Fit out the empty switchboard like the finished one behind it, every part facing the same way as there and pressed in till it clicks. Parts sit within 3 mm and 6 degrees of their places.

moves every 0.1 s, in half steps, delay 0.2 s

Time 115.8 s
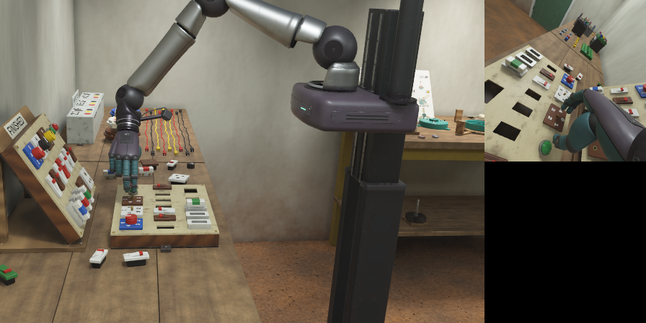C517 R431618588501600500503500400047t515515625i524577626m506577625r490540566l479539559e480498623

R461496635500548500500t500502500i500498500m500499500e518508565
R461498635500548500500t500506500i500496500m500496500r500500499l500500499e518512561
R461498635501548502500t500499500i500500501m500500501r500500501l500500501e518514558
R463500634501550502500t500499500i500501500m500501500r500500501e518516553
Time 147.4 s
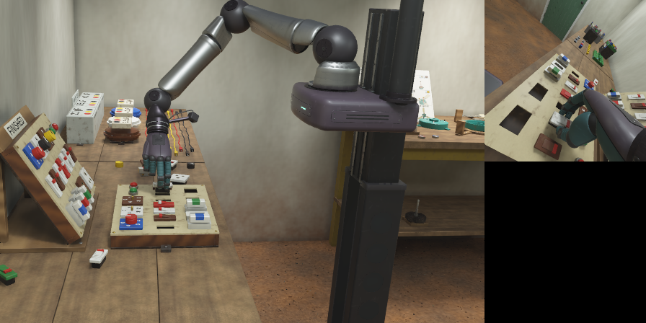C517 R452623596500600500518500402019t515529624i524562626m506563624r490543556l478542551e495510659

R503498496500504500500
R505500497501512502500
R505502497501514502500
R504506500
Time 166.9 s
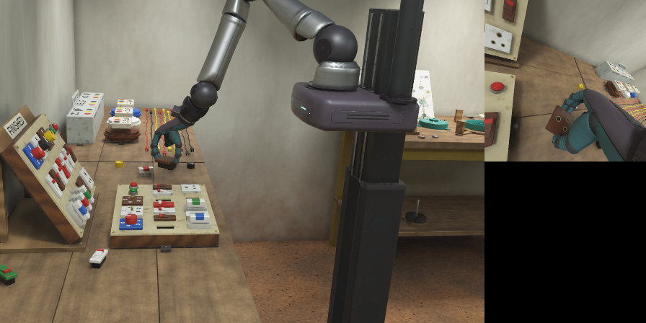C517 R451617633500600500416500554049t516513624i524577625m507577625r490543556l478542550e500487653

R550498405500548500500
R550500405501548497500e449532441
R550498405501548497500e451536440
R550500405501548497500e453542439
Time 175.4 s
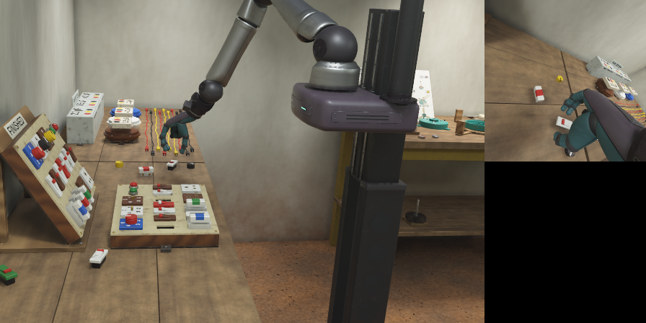C517 R448620679499600500406499534043t515518624i524576625m506575625r490540566l479539560e519493673

R497532517500486500500
hold
hold
hold
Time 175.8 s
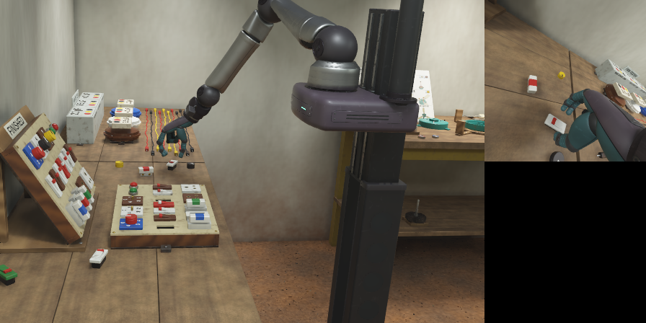C517 R447628686501600500402501520043t515518624i524576625m506575625r490540566l479539560e523503679

hold
hold
hold
R503498496
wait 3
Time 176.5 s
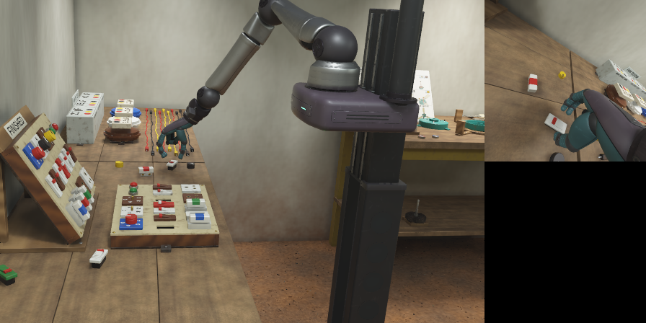C517 R447628686500600500402500520043t515518624i524576625m506575625r490540566l479539560e524503679

R503512496t500506500i500495500m500495500
R503526496
R504534495t500505500i500495500m500495500
R503530496t500505500i500495500m500495500
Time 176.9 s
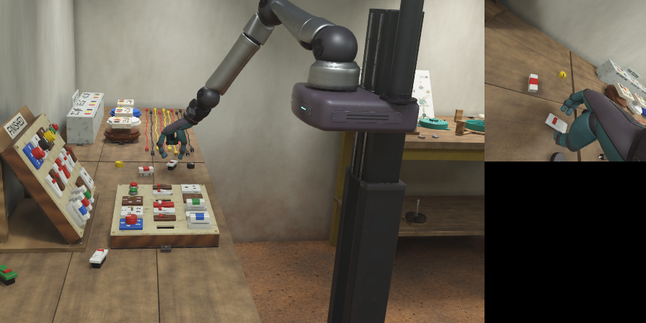C517 R447629686500600500402500520035t515522624i524572625m506572625r490540566l479539560e523505680

R504518498i500495500m500495500
Rt500504500i500495500m500495500
Rt500505500i500495500m500495500
Rt500505500i500495500m500495500
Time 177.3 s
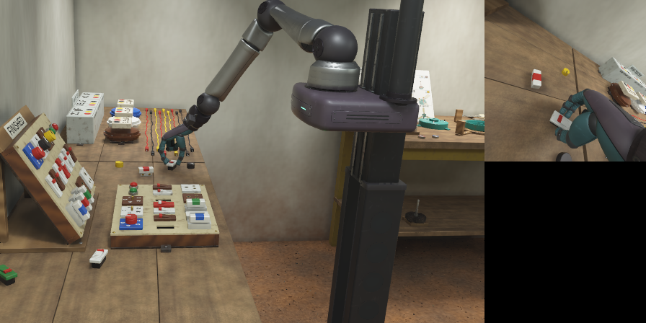C517 R447634685500600500402500520024t515527625i524566625m506566625r490540566l479539560e523508680

Rt500501500i500499500m500499500
Rt500507498i499497499m500497498r500500499l500500499
R501498497t501514496i499494498m499494497r500500497l500500497
R501490497t501518494i499492497m499492496l501500497
R502458495500506500500r500500497
R503424489500512500500t501517495i499491498m500491497r500500497l501501498
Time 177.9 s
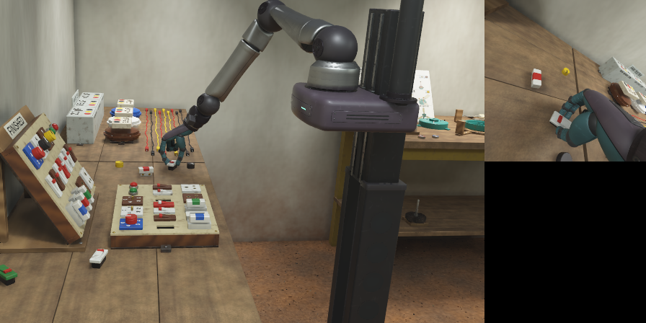C517 R447633685500600500402500520019t515530624i523564625m506564625r490540564l479539557e523508680

R503406462500524500500i499491498r500500497l501500498
R506412432500534500500r500500497l500500498
R508440397500540500500r500500497l500500498
R511468377500544500500e409430387
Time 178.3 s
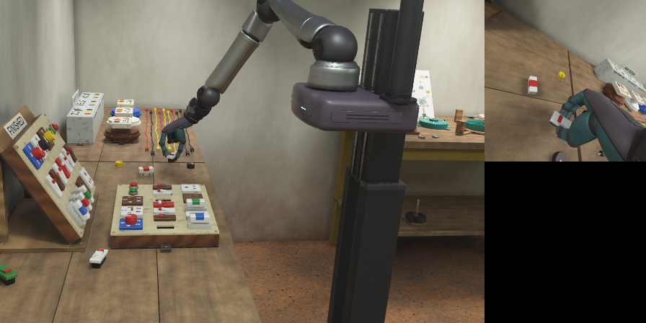C517 R447621681500600500405500530019t515529624i524564626m506563625r490540561l479539555e518493673

R514488365500544500500r500501497l500501498e408454386
R516496359502544499500e411470384
R515498358502544499500e417480383
R516500357501544497500r499501499l500501499e425488384
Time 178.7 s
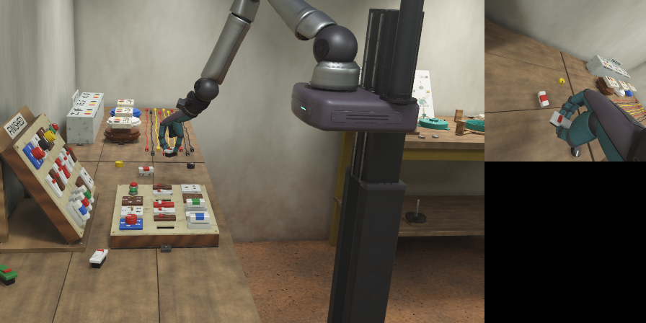C517 R448617663499600499413500550019t515529624i524564626m506563625r490541558l479540552e504483655

R515498358501544497500e433496386
R515500358499544498500
R515500358500544500500r500502499
R515500358500544500500
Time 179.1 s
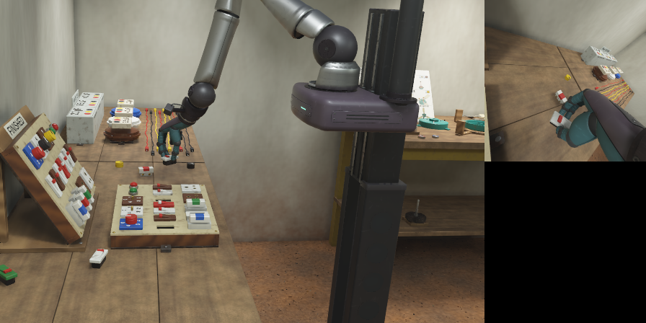C517 R450617640500600500428500570019t515529624i524564626m506563625r490542557l478541551e493482637

R515500358500542500500
R515500358499542498500
R515500358501544497500e466534416
R516500359499544498500e469540422
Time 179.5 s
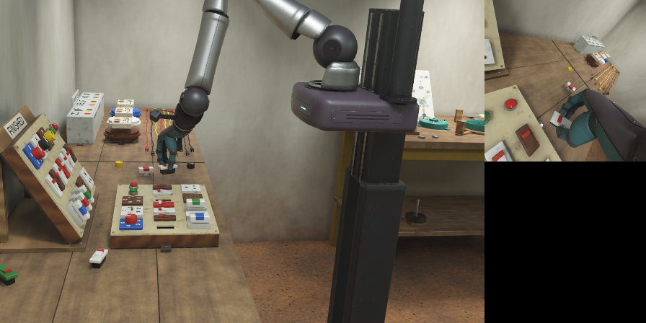C517 R451617617499600500447500585019t515529624i524564626m506563625r490543556l478541551e486485621

R514504365499542498500
R514510378499538498500
R511522411500530500500
R507530447500522500500
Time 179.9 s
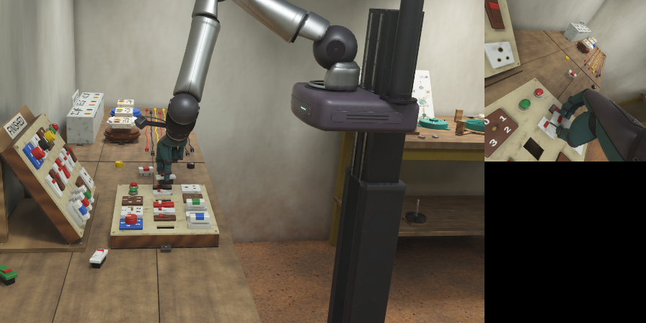C517 R453618592500600500472500596019t515529624i524564626m506563625r490543556l478541551e481491608

R504526478500514500500
hold
hold
hold
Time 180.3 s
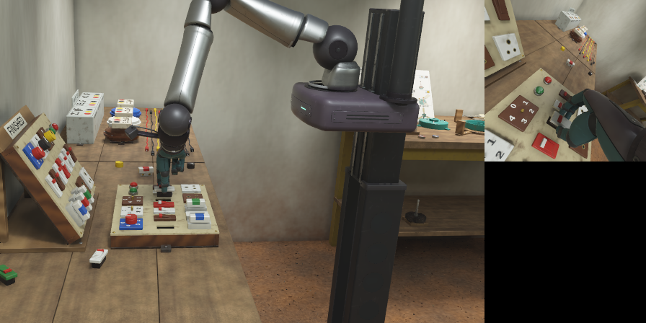C517 R454622585500600500482500598019t515529624i524564626m506563625r490543556l478541551e478497603

hold
R501498502
hold
R500498504
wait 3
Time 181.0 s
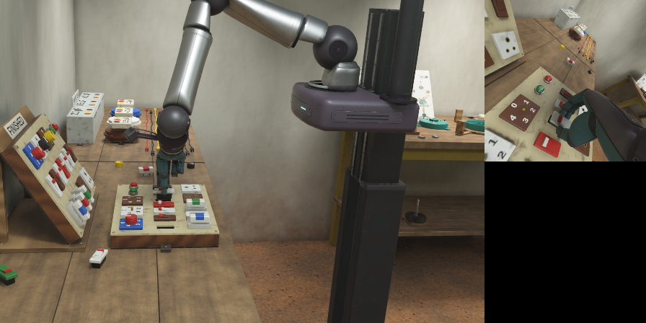C517 R454622585500600500482500598019t515529624i524564626m506563625r490543556l478541551e478497603

hold
R501500502
R498502505497498499500
R498506505496498500500
R498510505
R500512504498498501500
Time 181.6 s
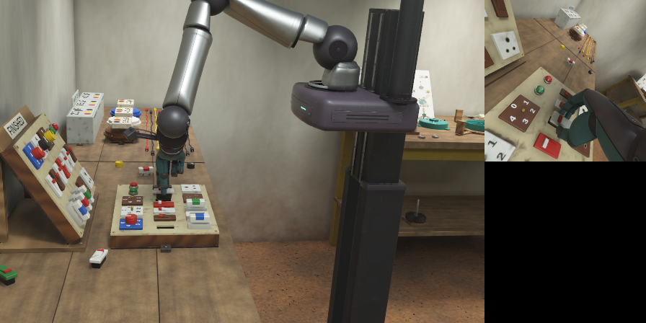C517 R453622585501600499482501598019t515529624i524564626m506563625r490543556l478541551e478497604

R501512502
R501510502t502517495i499491497
R503510501
R503512501
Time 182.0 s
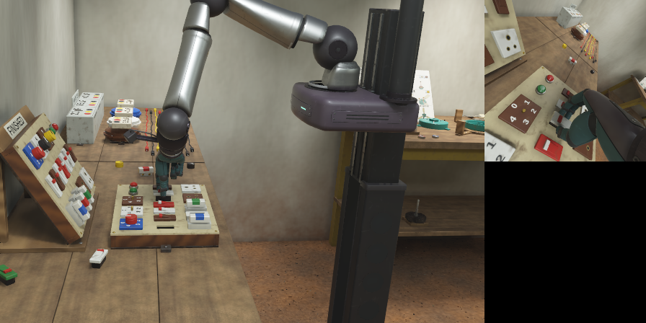C517 R453625585500600499481501598019t515529624i524563625m506563625r490543556l478541551e478499604

R503512501
R501510502
hold
hold
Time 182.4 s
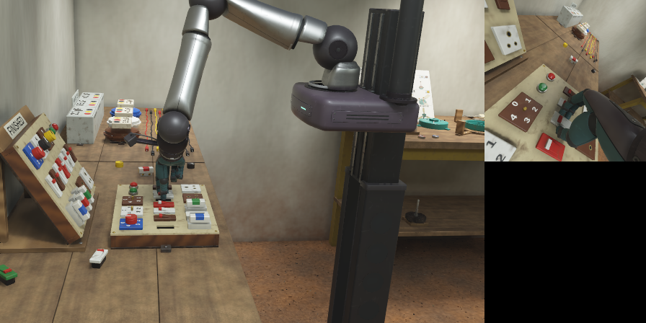C517 R453627585500600499481501598019t515529624i524563625m506563625r490543556l478541551e477500603

hold
Rt502513497i499493498m500494498
R503496501t501505499i500498499m500498499
Rt500499500i500501500m500501500
R501490502t500497500i500503500m500503500
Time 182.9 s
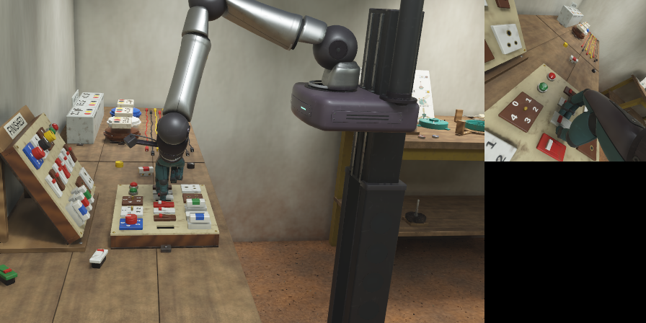C517 R453627586500600499481501598020t516529625i524563625m507563625r490543556l478541551e477500603

R501474502t500496500i500504500m500504500
R502456504
R503460510508500503500t500499500m500503500r500499502l500499502
R503476519517500503500r500498506l500499503
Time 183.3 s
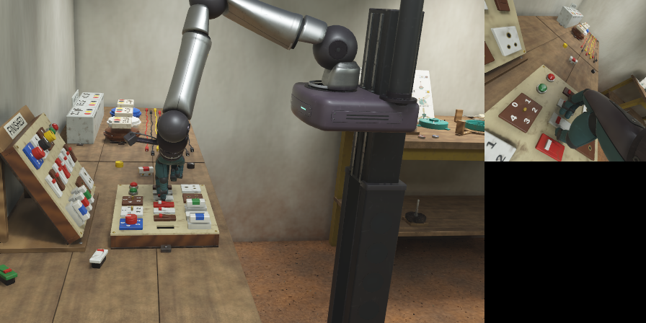C517 R453624586500600499481501598028t516525625i524568625m507567625r490543556l478541551e478498604

R501494524522500504500r500499504
R500502527525500505500i499501500r500497504l501499505
R501512520518500504500r500498504
R502518513l500500503
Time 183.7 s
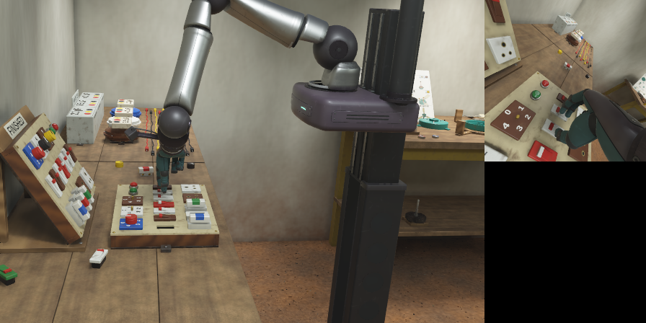C517 R453621589498600509481491598029t516525625i524568625m507569625r490541561l478540555e478497601

R501526506r500500502l500500502
R502532504r500500502
R503534501t499500500r500501501
R504540503t500499500r500501501
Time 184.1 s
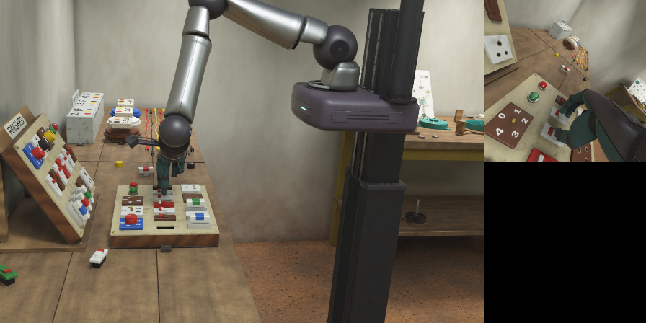C517 R453623590497599513481487597028t515526624i523569625m507569625r490539565l478539559e477500598

R504538507
R503532510t501495502
R504508512t501493503
R504486512t502492504
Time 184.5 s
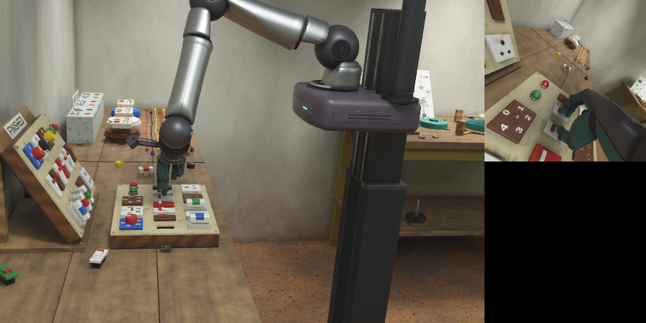C517 R453624589496599511481488597025t514529622i523569625m507569625r490540566l478539559e477501598

R503482510t501492503
Rt501494502
Rt500499500
Rt500503499
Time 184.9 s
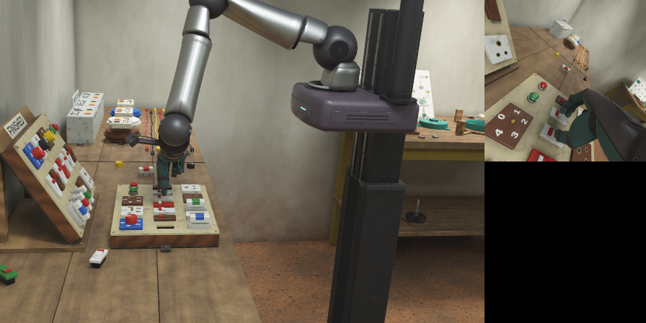C517 R453622591497599513481487597033t516521626i523569625m507569625r490540566l478539559e478499599

Rt499504499
hold
R497490515t500496500i500505500m500505500
R486476543498498501500
R475470578497496499500t500496500
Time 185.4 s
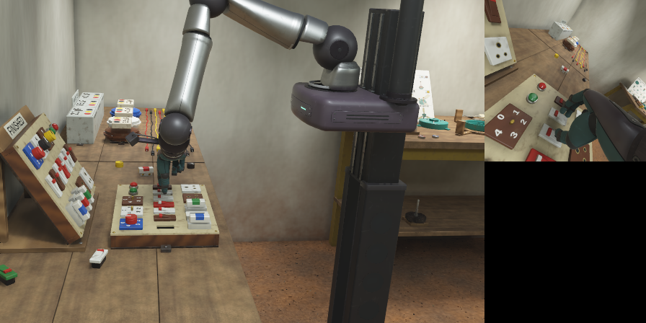C517 R453622591497599513481486597030t515524625i523569625m507569625r490540566l478539559e478498599

R463474609495492498500
R457484627495492498500
R453492636493490499500
R454496638493490499500e521484593
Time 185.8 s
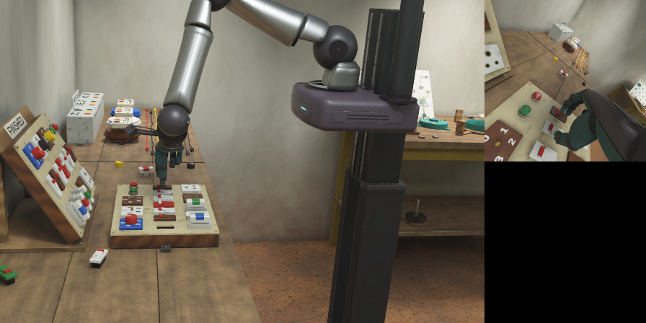C517 R449618603497599511478488597039t515520625i523574625m507574625r490540566l478539559e480492609

R454498638493490499500
R454498638493490499500
R454498638493490499500
R453500636493490499500
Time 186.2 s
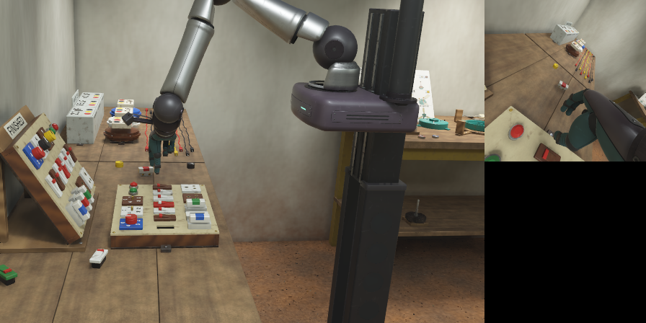C517 R441618625498600507473492596039t515520625i523574625m507574625r490540566l478539559e484490624

R456506637495490498500
R457516630495492498500
R459532622495492498500
R468544595495492498500
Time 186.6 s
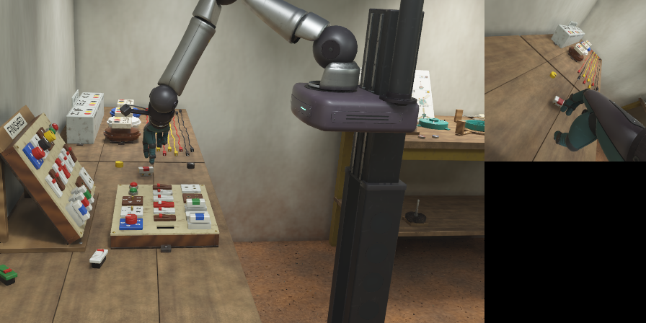C517 R433618647499600503468497595039t515520625i523574625m507574625r490540566l478539559e487491636

R478550563496494500500
R491542531497496499500
hold
R501510502
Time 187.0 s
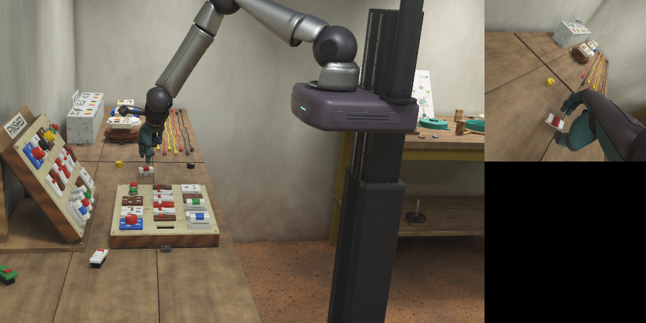C517 R428625662500600500464500593039t515520625i523574625m507574625r490540566l478539559e487499642

hold
hold
hold
hold
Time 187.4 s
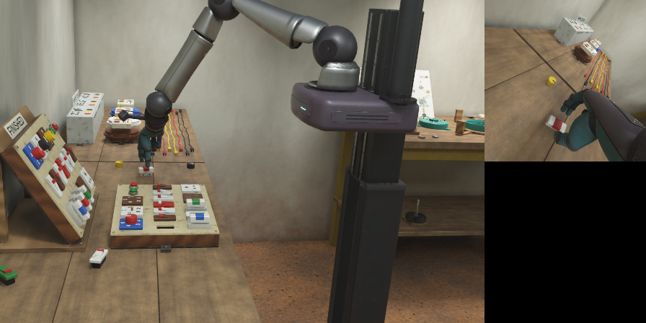C517 R428628663500600500463500593039t515520625i523574625m507574625r490540566l478539559e487501643

hold
R503498496
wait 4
R504514498t500507500i500495500m499495500
R504528500501498502500
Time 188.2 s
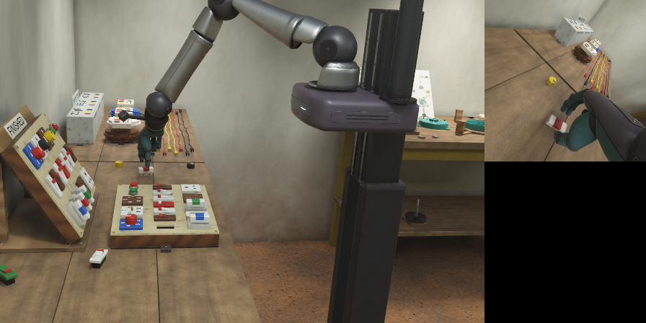C517 R428628663500600500463500593039t515520625i523574625m507574625r490540566l478539559e487501642

R504536500t500506500i500495500m500495500
R502530499t500505500i500495500m500495500
R502518499t500505500i500495500m500495500
Rt500505500i500495500m500495500
